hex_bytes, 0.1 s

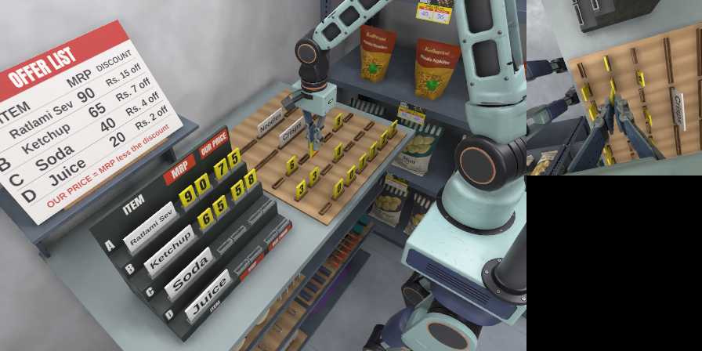R 75 681 800, 0 100 1, -76 0 65, 4. Base. Camera 847, -7 70 71, 100 10 0

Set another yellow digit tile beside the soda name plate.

9378097CB800800800FFF800800800
